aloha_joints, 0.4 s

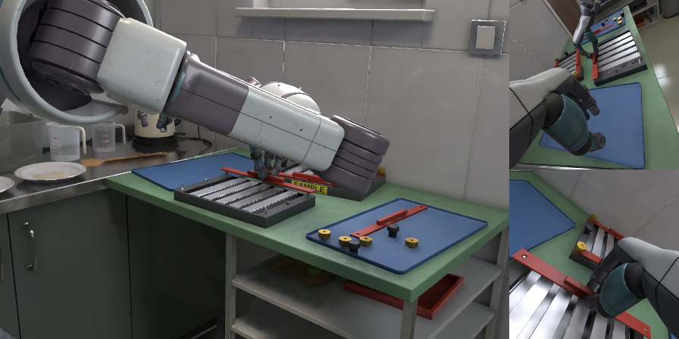R joints 91 29 -76 107 33 -82 67, 733 42 67, 2 0 -100, 99 14 2, 7, tips 22 44 153, 30 71 154, 6 71 154. L joints 88 80 -63 105 112 -63 -49, 627 422 164, 0 0 -100, -41 91 0, 35, tips 21 -30 154, 30 -85 154, 5 -86 154. Torso joints 435. Base. Camera -315 -945 477, 69 67 -27, 71 -71 2
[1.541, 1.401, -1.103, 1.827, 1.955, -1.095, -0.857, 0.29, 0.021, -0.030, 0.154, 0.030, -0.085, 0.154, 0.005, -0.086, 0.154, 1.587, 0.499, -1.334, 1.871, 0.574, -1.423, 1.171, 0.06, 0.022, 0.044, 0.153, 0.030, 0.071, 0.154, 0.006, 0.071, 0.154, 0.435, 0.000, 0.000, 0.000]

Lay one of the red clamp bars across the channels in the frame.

[1.541, 1.402, -1.103, 1.827, 1.956, -1.095, -0.857, 0.29, 0.021, -0.030, 0.154, 0.030, -0.084, 0.155, 0.006, -0.085, 0.154, 1.571, 0.497, -1.339, 1.862, 0.556, -1.408, 1.172, 0.00, 0.024, 0.062, 0.147, 0.030, 0.058, 0.149, 0.006, 0.063, 0.150, 0.435, 0.000, 0.000, 0.000]
